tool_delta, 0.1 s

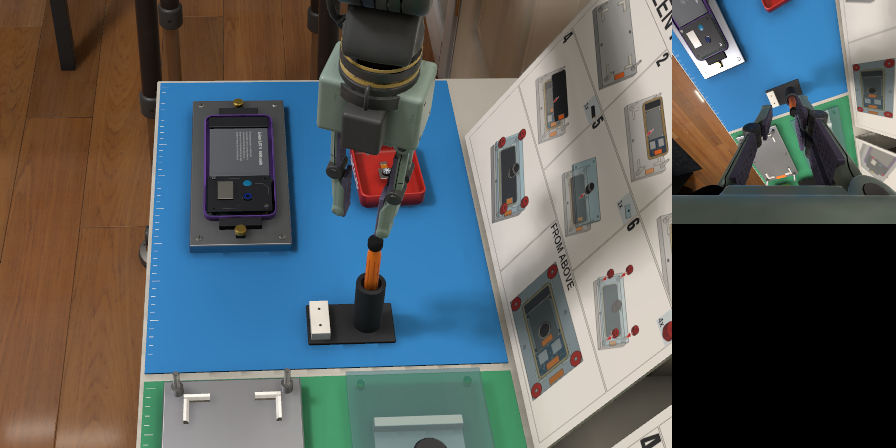R 59 696 692, -1 100 1, 96 1 -29, 30. Camera 851, 3 72 69, 100 -5 0

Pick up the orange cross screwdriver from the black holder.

R490515500499499502500
